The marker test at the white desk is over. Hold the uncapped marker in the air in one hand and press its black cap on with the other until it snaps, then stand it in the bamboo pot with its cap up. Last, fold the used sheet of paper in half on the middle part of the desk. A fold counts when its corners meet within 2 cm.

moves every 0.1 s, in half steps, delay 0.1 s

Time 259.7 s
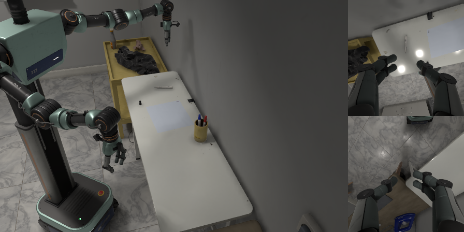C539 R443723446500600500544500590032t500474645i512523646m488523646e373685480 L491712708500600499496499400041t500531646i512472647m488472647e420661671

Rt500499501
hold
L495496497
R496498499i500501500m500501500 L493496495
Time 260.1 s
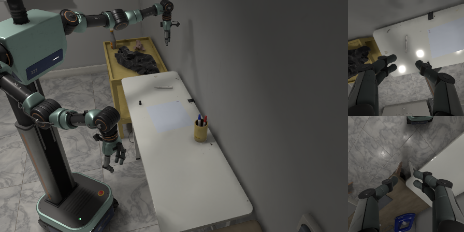C539 R443723446500600500544500590032t500474646i512524647m488524647e373685480 L491712708500600500496500400040t500529646i512472647m488472647e420661671

R494498499 L491494494
hold
hold
hold
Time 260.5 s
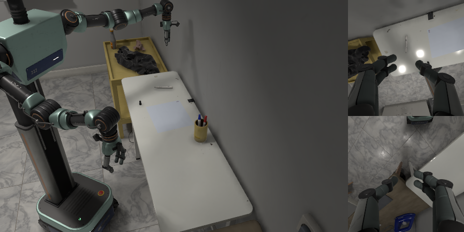C539 R442723446500600500544500590033t500474646i512524647m488524647e373685480 L490711707500600500496500400039t500529646i512472647m488472647e418661673

hold
L493498497
R496502499e502502500 L493504497e502506498
R496510499e502510500 L494510499e504514497
R496522501e502520500 L494520499e505524495
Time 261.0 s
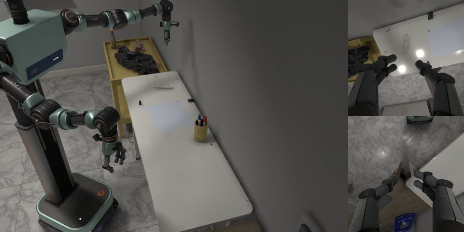C539 R442723446500600500544500590033t500474646i512524647m488524647e373685480 L490712707500600500496500400039t500529646i512472647m488472647e418662673

R498530500e504528499 L495528497e504532497
R498538498e502536500 L495536497e504540497
R496544499e502540500 L495544497e504546497
R496548499e500542500 L496548499e503546495
